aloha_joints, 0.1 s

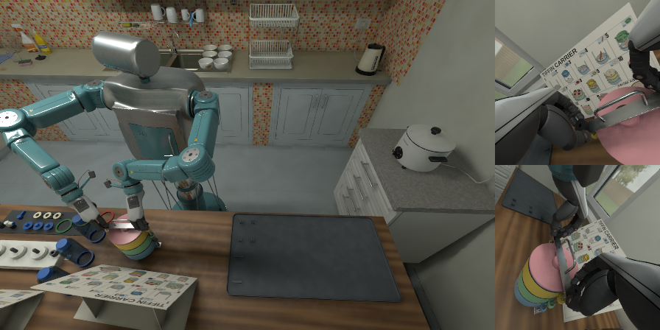R joints 97 38 -110 105 75 -36 20, 479 -83 209, 0 0 -100, 59 81 -1, 19, tips 15 31 124, 22 65 125, 4 66 125. L joints 93 17 -106 110 53 -97 126, 449 71 209, 0 0 -100, -87 -50 0, 20, tips 16 -30 124, 21 -65 126, 4 -64 125. Torso joints 391. Base. Camera 773 548 991, -66 -13 -74, -19 98 0
[1.626, 0.291, -1.850, 1.920, 0.929, -1.694, 2.208, 0.21, 0.016, -0.030, 0.124, 0.021, -0.065, 0.126, 0.004, -0.064, 0.125, 1.688, 0.671, -1.920, 1.828, 1.307, -0.634, 0.350, 0.20, 0.015, 0.031, 0.124, 0.022, 0.065, 0.125, 0.004, 0.066, 0.125, 0.391, 0.000, 0.000, 0.000]

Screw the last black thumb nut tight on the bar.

[1.664, 0.405, -1.897, 2.034, 0.820, -1.484, 1.951, 0.05, 0.016, -0.042, 0.121, 0.020, -0.055, 0.123, 0.004, -0.062, 0.124, 1.624, 0.659, -1.842, 1.934, 0.933, -0.864, 0.944, 0.04, 0.017, 0.043, 0.120, 0.020, 0.055, 0.122, 0.004, 0.060, 0.123, 0.391, 0.000, 0.000, 0.000]
